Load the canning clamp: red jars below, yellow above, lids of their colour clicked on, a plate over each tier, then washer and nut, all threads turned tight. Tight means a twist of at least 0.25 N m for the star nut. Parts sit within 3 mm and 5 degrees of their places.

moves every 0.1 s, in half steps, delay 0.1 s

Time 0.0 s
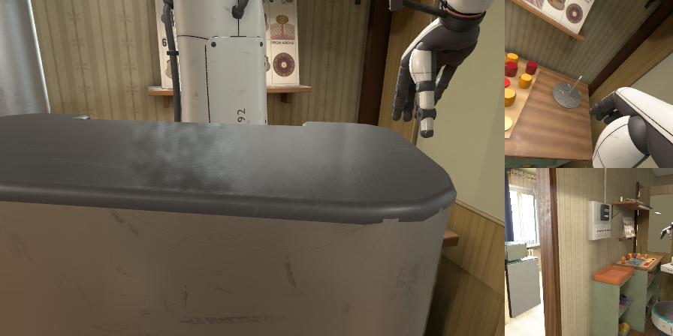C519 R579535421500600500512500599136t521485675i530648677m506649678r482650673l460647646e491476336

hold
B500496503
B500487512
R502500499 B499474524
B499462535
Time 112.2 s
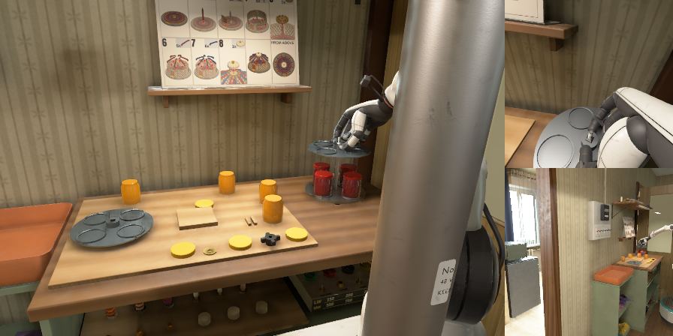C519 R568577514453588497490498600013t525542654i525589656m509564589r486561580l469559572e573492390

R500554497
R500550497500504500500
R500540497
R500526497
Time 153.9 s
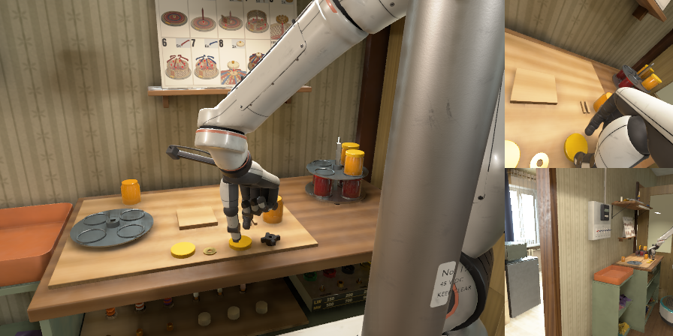C519 R495603427500600498538502592019t522538677i522596678m509561605r486557594l470555585e551476345

R502514499
hold
Ri500499500
hold
Rt500504499i500498500
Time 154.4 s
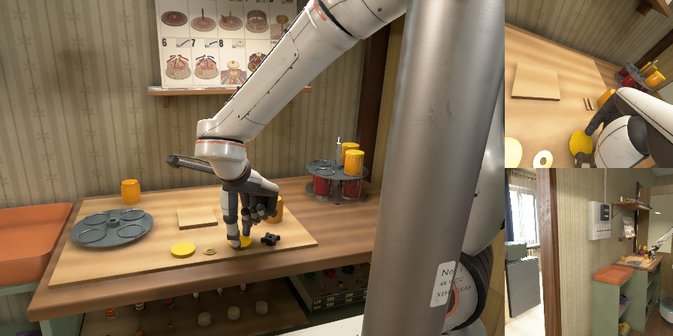C519 R495605427500600499538501592018t522539677i521595678m509561605r486557594l470555585e550476346

Rt500506499i500496500
Rt500506500
Ri500495500
Rt500504500i501494500
Rt500506500i501493500
Rt500506499i501492499
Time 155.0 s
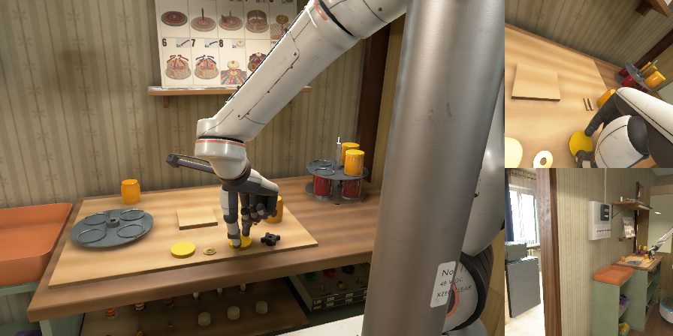C519 R495605427500600499538501592013t521543677i522593679m509561605r486557594l470555585e550476345

Rt500502499i500496499
Rt501509497i501490497m500500498r500500498l500500499
Rt501516495i502483495m500500495r500500496l500500496
Rt502521494i503478493r500500496l501500496
Rm500500495r500500496l501501496
Rm500500496r500500496l501501496
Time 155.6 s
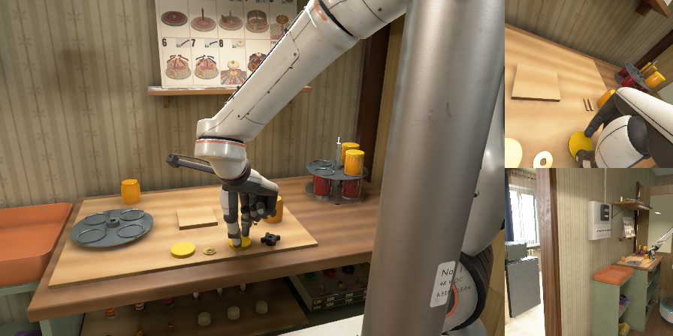C519 R494605427500600499538501592013t521543677i521591679m509562600r486557590l470555581e550476345

Rm500500496r500501496
R502502499m500500496r500501496l500501497
Rm500500496r500501496l500501497
R503500500m500500496r499501496l500501497
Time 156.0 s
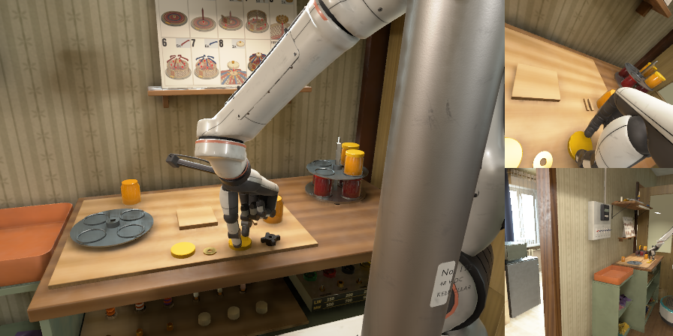C519 R494605427500600499538501592013t521543677i521591679m510562595r486558585l470557576e550476345

R503498497m500500496r499501496l500501497
R503492500
R505478503t501515496i502484496m499501497r500502498l500501498
R509464508t501511497i502489497m499502498l500501499
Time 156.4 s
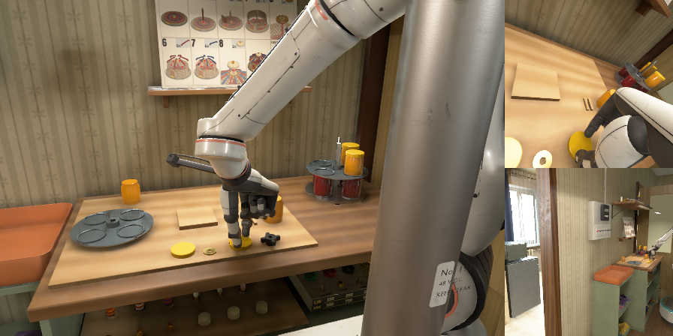C519 R495604427500600499538501592013t521543677i521591679m510562591r486558581l469558573e551476344

R524450519500496500500r500502499
R540438534500494500500
R551432546500494500500i502488497
R556436552500494500500t501514496i502487496
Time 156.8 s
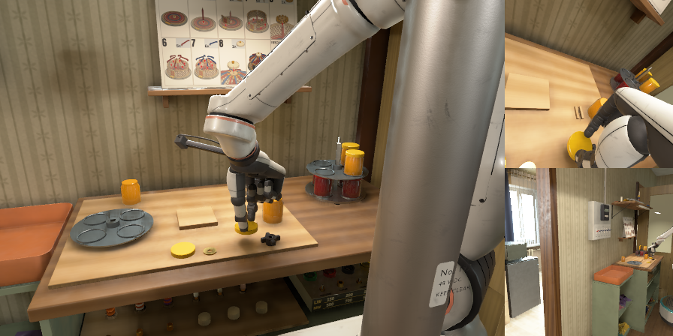C519 R501592433500600498535502594014t522542677i522591679m509564589r486560580l469559572e559476338

R563446557500492500500t501516496i502485496
R568458560502492499500t501518495i502483495
R568470560502492499500t501520494i502481494
R563478557502492499500t501521494i503479494
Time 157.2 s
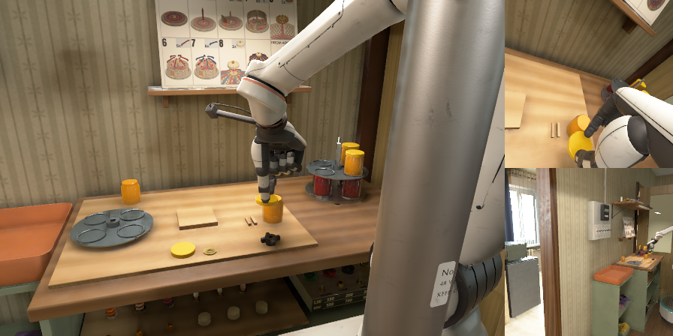C519 R514582445499600498529502596014t521542677i521591679m509564589r486560579l469559572e560476333

R548484543
R532492528503498497500
R515496514t502521494
hold
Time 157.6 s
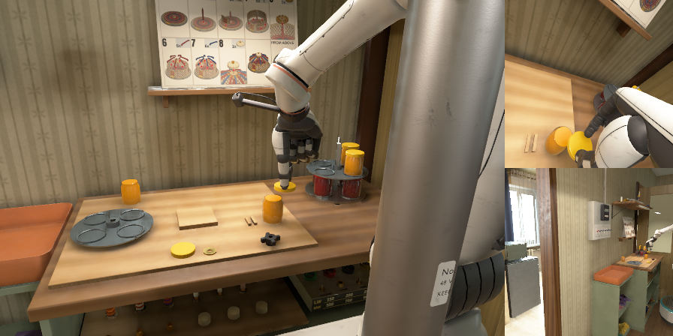C519 R523579454500600498526502597014t521542677i521591679m509564589r486560580l469559572e558476334

Rt501518495i503482495
Rt501513497i502487497r499501499
Rt501511497i502489497
hold
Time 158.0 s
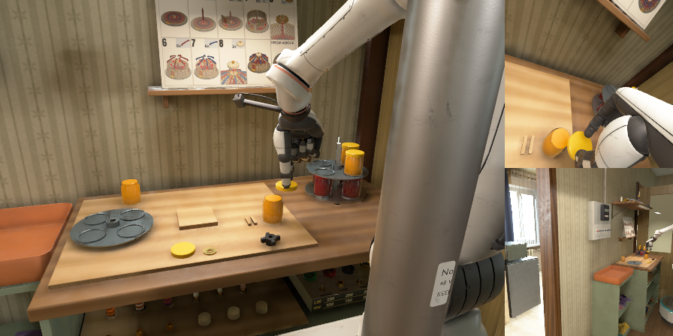C519 R523579454500600499526501597014t521543677i521591679m509564589r485561579l469559572e558476334

R493504504501500502500
R479514513
R469526519
R466536522501498502500
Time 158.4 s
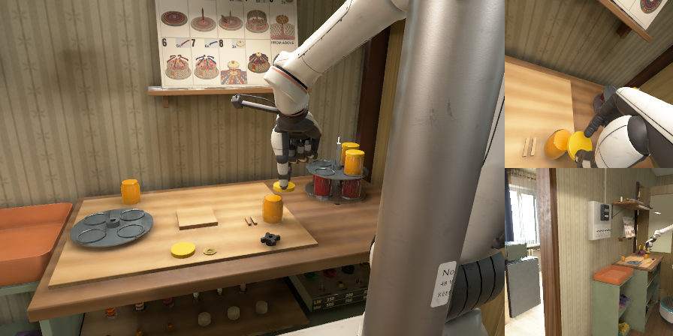C519 R520581456500600499526501597014t522542677i522591679m509564589r485561579l469559572e556476339

R473538518
R488536508
R498528501t501514496i502487496
R502522499t501516496i502485496
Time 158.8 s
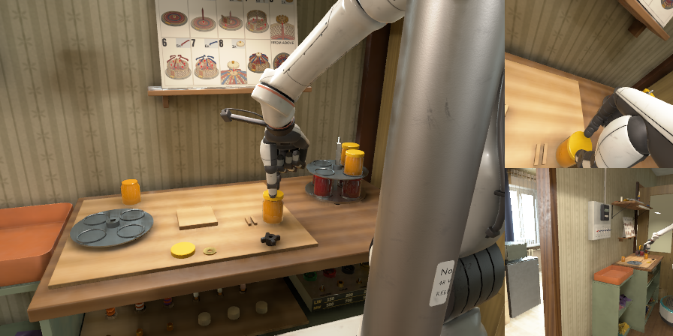C519 R515589459500600499525501597014t522542677i522591679m509564589r485561579l469559572e553476345

R503522497t501514497i502487497
R502528499t501516496i502485496
R502532499t502518495i503483495
R503532497497500500500t502520495i503482495
